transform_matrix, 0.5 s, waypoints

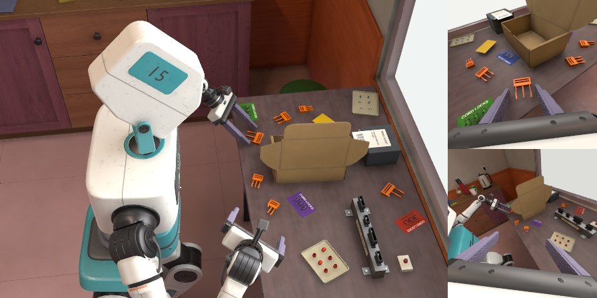R 349 -133 1037, 18 79 -59, 83 -44 -34, 128. L 361 427 778, 66 -25 -71, -36 -93 0, 68. Base. Camera 258 -986 2339, 1 65 -76, 100 -2 -1
right matrix: 0.531 0.829 0.179 0.349 0.429 -0.444 0.787 -0.133 0.731 -0.341 -0.591 1.037; gripper: 0.128
left matrix: 0.663 -0.358 0.658 0.361 -0.252 -0.934 -0.254 0.427 0.705 0.003 -0.709 0.778; gripper: 0.068
base: 0.000 0.000 0.000

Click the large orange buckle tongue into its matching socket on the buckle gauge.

left matrix: 0.663 -0.358 0.657 0.361 -0.252 -0.934 -0.254 0.427 0.705 0.003 -0.709 0.778; gripper: 0.036
